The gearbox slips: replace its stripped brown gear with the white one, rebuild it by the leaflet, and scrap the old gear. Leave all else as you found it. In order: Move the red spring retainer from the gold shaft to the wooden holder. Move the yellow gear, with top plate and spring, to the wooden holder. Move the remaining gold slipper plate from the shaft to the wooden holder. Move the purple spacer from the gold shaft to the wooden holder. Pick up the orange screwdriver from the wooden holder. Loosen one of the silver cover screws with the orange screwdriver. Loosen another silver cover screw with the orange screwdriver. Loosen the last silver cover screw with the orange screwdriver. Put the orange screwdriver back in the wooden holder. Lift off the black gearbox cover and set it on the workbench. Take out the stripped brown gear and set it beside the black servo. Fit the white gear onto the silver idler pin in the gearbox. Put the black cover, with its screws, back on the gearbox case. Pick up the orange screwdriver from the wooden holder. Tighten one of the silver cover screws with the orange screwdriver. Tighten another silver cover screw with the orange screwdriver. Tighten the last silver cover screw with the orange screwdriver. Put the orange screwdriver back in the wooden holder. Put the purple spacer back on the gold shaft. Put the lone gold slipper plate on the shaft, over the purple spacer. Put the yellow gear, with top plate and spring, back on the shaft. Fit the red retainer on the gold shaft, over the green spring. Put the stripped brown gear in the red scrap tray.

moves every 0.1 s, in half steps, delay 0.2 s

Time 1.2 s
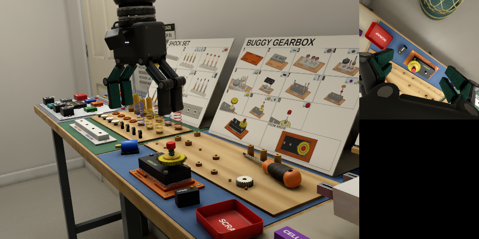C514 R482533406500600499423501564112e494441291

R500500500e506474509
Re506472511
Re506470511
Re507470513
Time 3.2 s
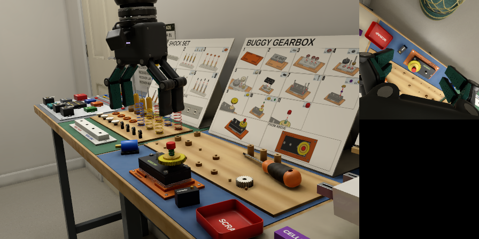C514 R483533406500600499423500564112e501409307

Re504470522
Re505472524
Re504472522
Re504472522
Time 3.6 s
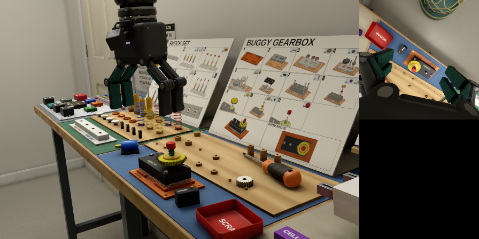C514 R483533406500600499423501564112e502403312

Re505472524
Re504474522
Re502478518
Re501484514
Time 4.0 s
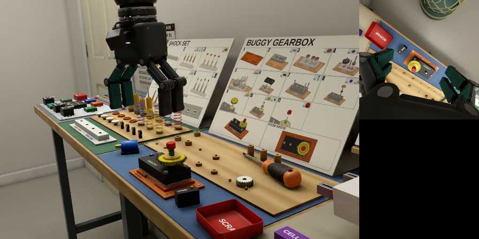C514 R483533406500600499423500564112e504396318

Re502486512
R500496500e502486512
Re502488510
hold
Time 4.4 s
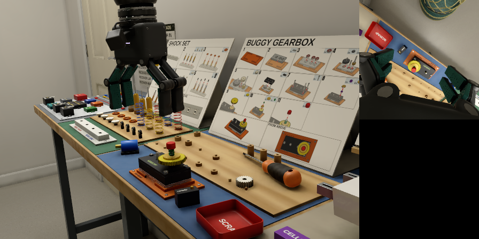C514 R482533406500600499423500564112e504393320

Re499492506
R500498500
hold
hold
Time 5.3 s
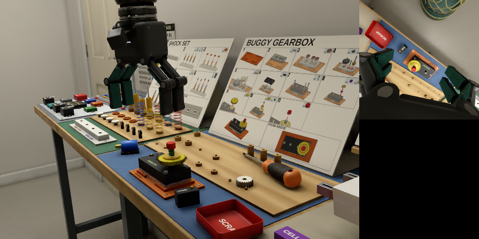C514 R483532406500600500419500559111e505392322

R523504524500416500500e543550491
R522506526502416500500e537550492
R519510525502416500500e534550495
R516516519500422500500e529546500
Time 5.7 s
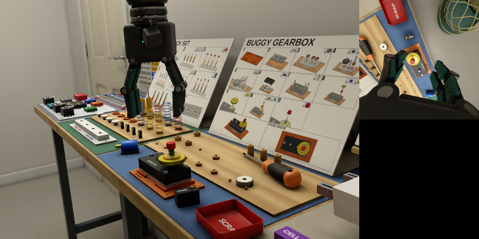C514 R488533412500600499400500500069e516404320

R513520514500442500500e521536504
R506522507502466500500e513524503
R500514502502484500500e505512503
R500506500e500504502
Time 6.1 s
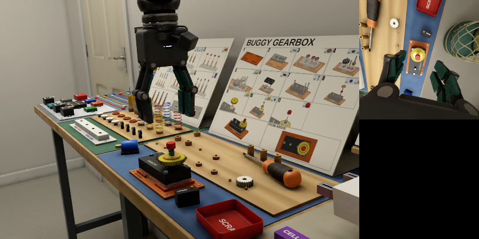C514 R491537416500600499412499452069e521412320

Re500502502
hold
hold
hold
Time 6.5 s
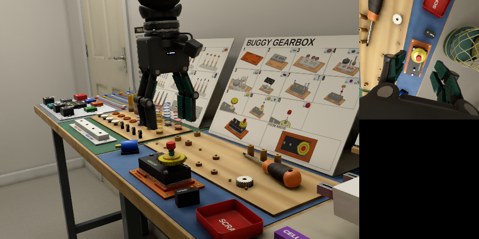C514 R491538416500600500414500448070e521413320

hold
hold
R500514500500500498460
R502530500500502498460
R502548500500502500460
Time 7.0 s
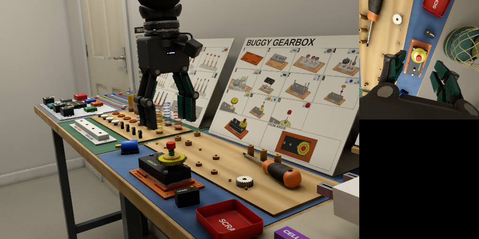C514 R492540416500600500414500448065e521413321

R502558500500500500479e508532519
R502550498500500500500
R500530498
R498512500
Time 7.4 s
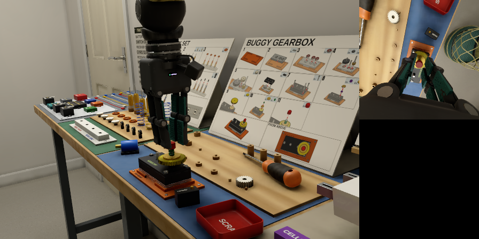C514 R492551415500600500414500449023e522418325

hold
hold
hold
hold
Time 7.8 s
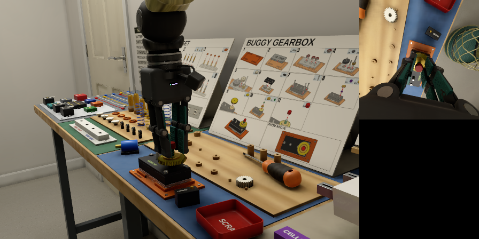C514 R492552415500600500414500449023e522419326

R500502500
R500504500
R500506500
R498506500
R498506500
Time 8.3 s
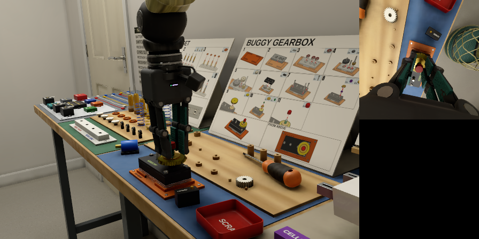C514 R492553415500600500414500449023e522419326

R500506500
R500504500
R500500500
hold
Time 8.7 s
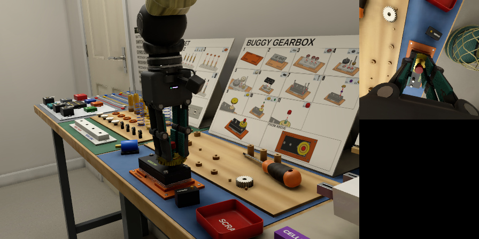C514 R492554415500600500414500449023e522420327

hold
hold
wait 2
R498500500500500500490
R498500500500500500490
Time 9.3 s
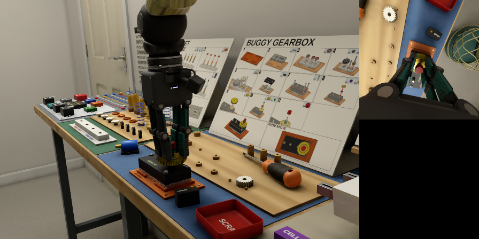C514 R492554415500600500414500449023e522420327

R500500500493500497490
R500498500486500493494
R498496500482500489500
R500496500481500488500
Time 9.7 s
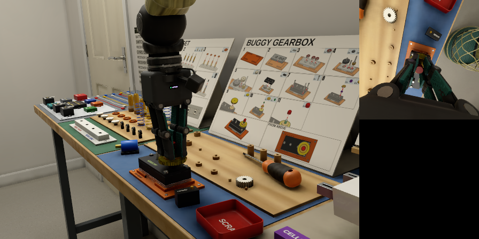C514 R492554415502600497414500449014e521419328

R500498500481500488504
R500498500483500489500
R500496500486500491500
R500496500488500492500
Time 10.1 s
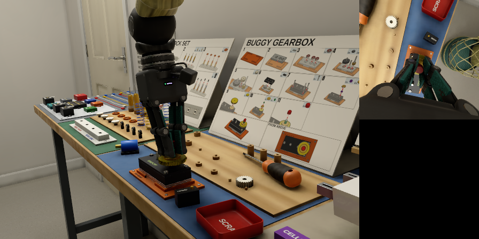C514 R492553415511598482414500449013e513416339

R498498500491500496500
Re501506504
hold
hold
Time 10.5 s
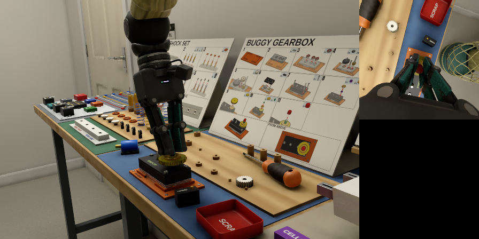C514 R492553415514596476414500449013e510416343

R500500500500500500514
hold
hold
hold
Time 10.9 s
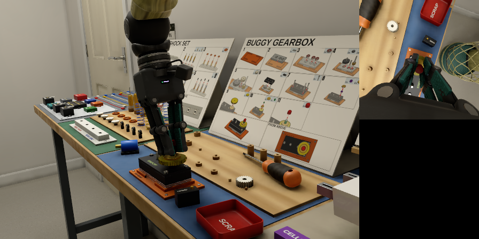C514 R492553415514596476414500449023e511417343

R498498498502500502500
R498492500514500507500
R500486500526500515500
R502482498532500518500
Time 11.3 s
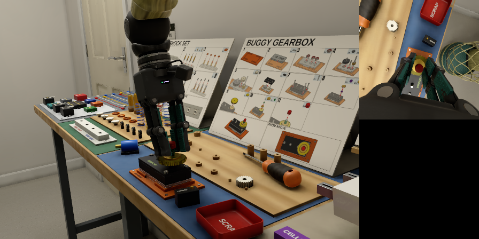C514 R492553415513597478414500449027e511417343

R502482498532500518500
R500488500521500512500e533510442
hold
hold
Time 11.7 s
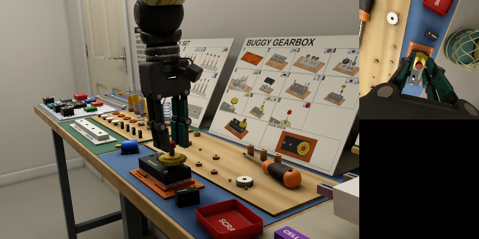C514 R492549415501600500414500449027e521417325

hold
R500500500500500500483
hold
hold
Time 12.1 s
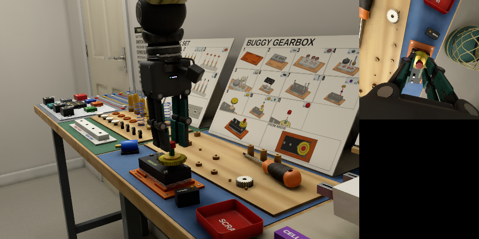C514 R492549415500600500414500449025e521417325

hold
R498494500
R500472500500500500496
R507452507500500500505
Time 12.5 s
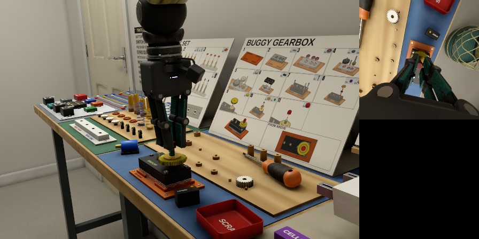C514 R492549415500600500414500449014e521417325

R538468527e505504493
R571500547e513534512
R588528560e515552525
R588532562e510552531
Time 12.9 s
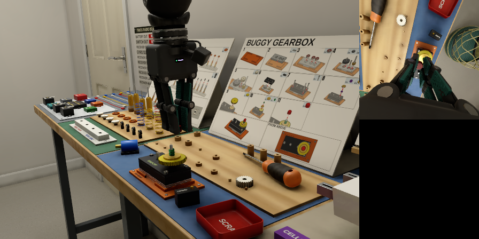C514 R500543421500600500414500449014e522418324

R583534559e507554535
R578540553e505556536
R555566538e505558536
R528590519e503558534
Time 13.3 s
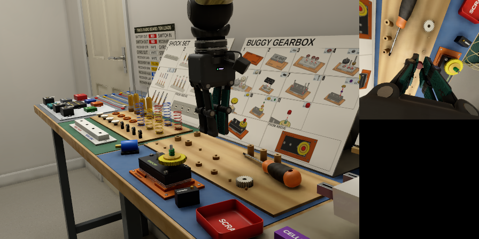C514 R516549432499600499414499449014e524427329

R509582506e501546526
R500556502e501532516
R498526500
R498508498
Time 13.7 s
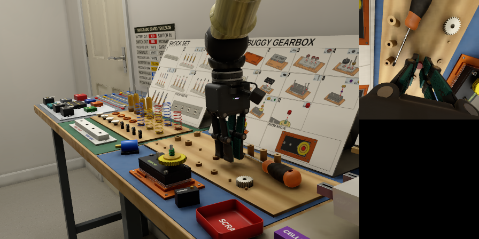C514 R522566436500600500414500449014e525439336

hold
hold
R498500500500500500516
hold
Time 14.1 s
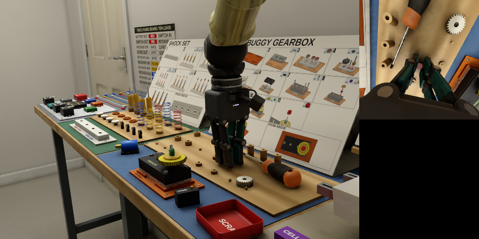C514 R522568436500600500414500449014e525441337

hold
hold
R500496500
R500480500
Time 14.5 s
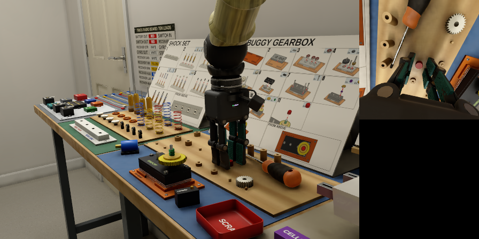C514 R522568436500600500414500449030e525441337

R500458500
R498436500
R498424500e500464478
R498438498
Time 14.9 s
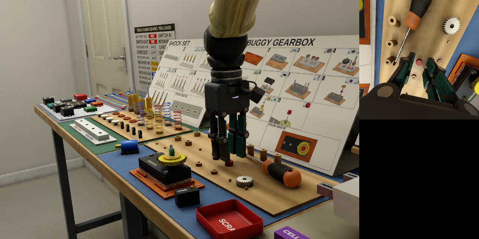C514 R522562436500600500414500449030e525438336

R500460498
R500482500
hold
hold
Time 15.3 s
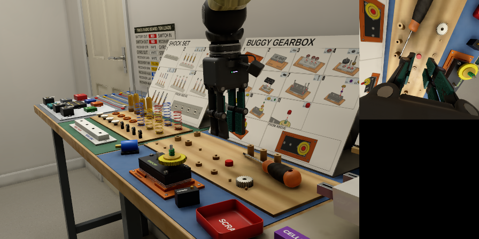C514 R522550435500600500414500449030e524431332

hold
R477494486500500500536
R453490471
R432484455e497462474
R419480445e496460470
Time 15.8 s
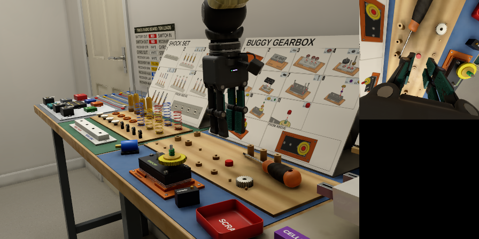C514 R519550434500600500414500449038e524428330

R412482440e492456473
R415488442e490460480
R429512453e493480495
R446540464e496502511
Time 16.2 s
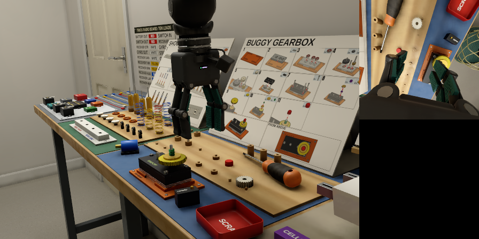C514 R504546423501600501414501449066e523420325

R471552479e500516518
R491546494e502522518
R498526500e502516512
R498510500
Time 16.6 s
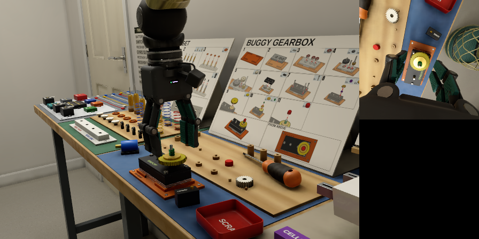C514 R492554415500600500414501449066e522420327

hold
hold
R500500500
hold
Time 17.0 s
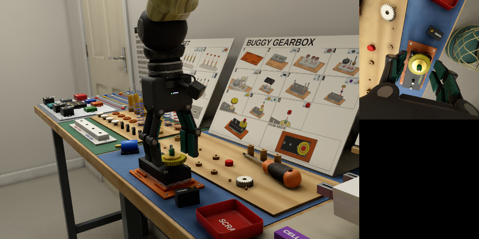C514 R492556415500600500414500449066e522421328

hold
R500500498500500500478
R500498498
R500488500
R500472500
R500452500
R501436504500498500500e497472474
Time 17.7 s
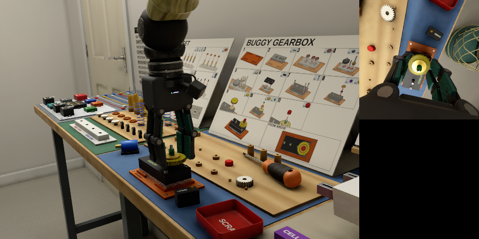C514 R492555415500600500414500449048e522420327

R511446522500492500495e500490488
R526468546500486500500e502510508
R536494564498478500500e502528528
R539508574500470500500e502542540
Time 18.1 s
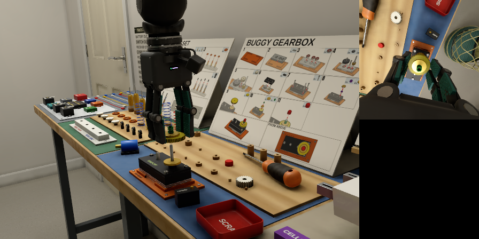C514 R493544417500600501415501447048e521416323

R541514573500468498500e503548542
R541514573502466498500
R541516573502466500500
R542516575502466500500
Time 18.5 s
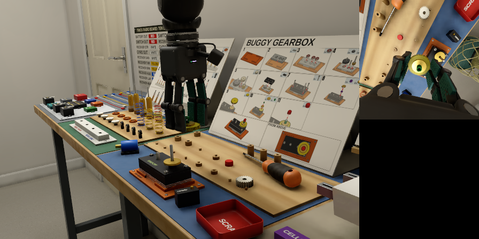C514 R502545433500600499430499429048e522427333

R540516576502466498500e491550547
R539516574502466498500e491554545
R541520573502466498500
R540528567502468498500
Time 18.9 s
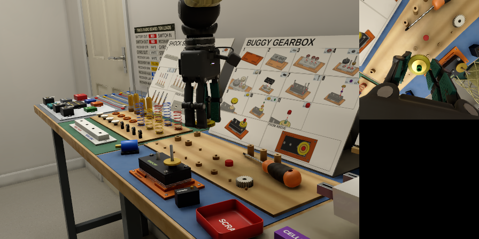C514 R510548448499600499447499415048e520435341

R526548548504470497500
R511566526502476498500
R506566509502486500500e499548515
R500554502e503538505
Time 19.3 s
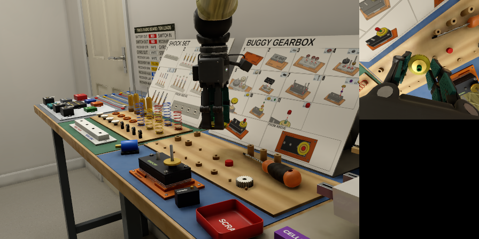C514 R518557462500600499472499404048e517450353

R500538500e502524502
R498524500e499514504
R498512500e499508504
Re500502500
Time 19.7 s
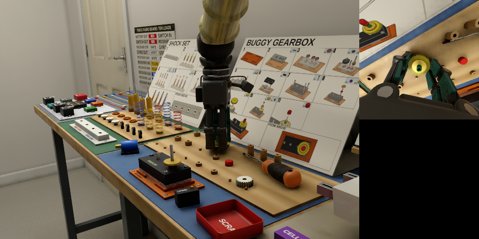C514 R519567462499600500475500403048e517455354

hold
hold
R500500500500500500510
hold
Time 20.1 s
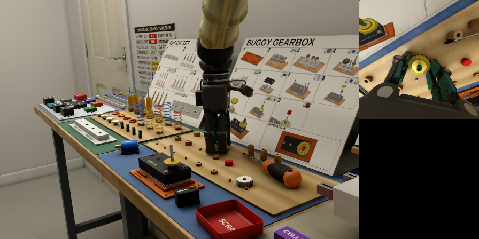C514 R519568462500600500475500403048e517456355

hold
hold
R498484500
R498458500
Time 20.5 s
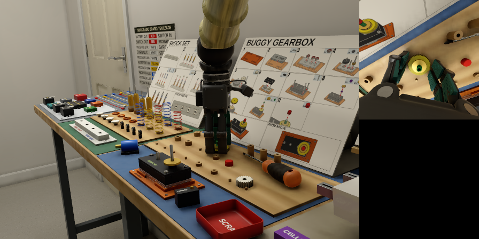C514 R519568462500600500475500403058e517456355

R497430495500502498500
R491410484500508500500e509442472
R478420462500522500500e514436458
R462452432500542500500e517432445
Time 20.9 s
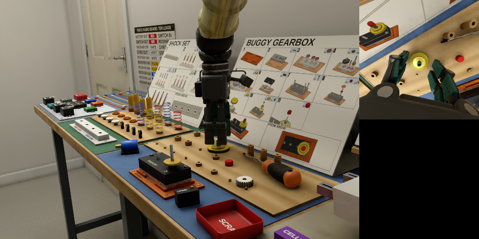C514 R518558462501600500474500403058e517447351

R449476412498556502500e516430440
R448484406498560502500e512432440
R446486407498560502500e507434443
R444488405498560502500e502438449
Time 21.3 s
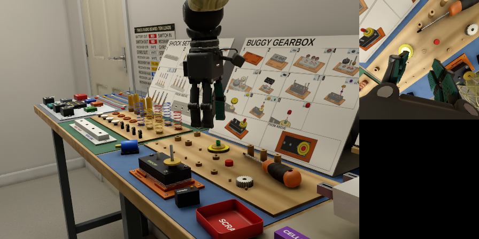C514 R511548449501600501449501414058e520436342

R446488405498550500500e500442449
R446488407498534500500e500448449
R453508420498518502500
R467546439
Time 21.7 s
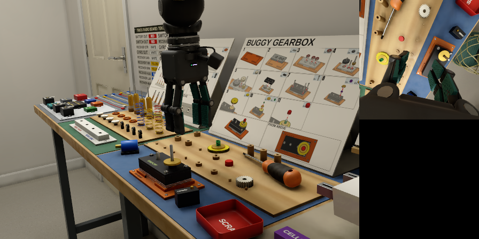C514 R500545429501600501419501442058e521421330

R481566465
R491560487e506530519
R498536498e505524515
R498516498e504512507
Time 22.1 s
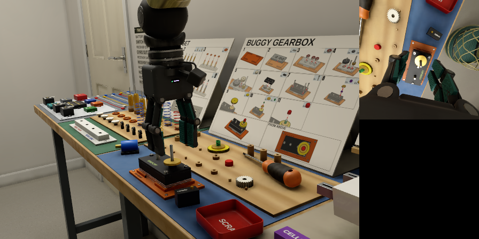C514 R492553416500600501414501449058e521418327

hold
hold
hold
R500498500500500500467
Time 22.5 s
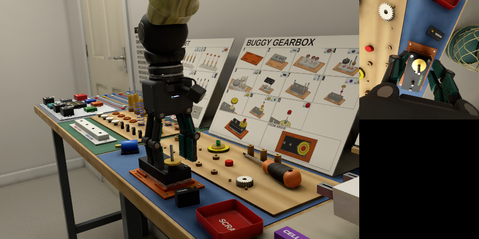C514 R492558415500600500414500449058e522422328

hold
R500500500
hold
hold
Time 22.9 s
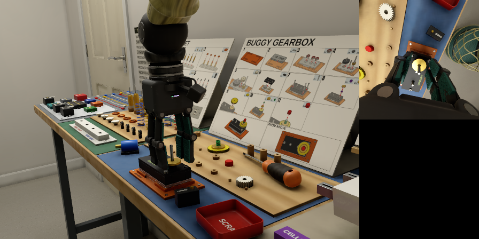C514 R492557415500600500414500449030e522421328

hold
R500486500
R500462500
R499438506e496472478
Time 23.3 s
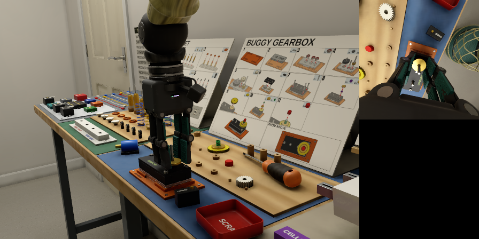C514 R492557415500600500414500449030e522421328

R499426516500498500500e494472481
R506442542498482500500e495492503
R511484573498460500500e497528537
R516516597500444500500e496556562
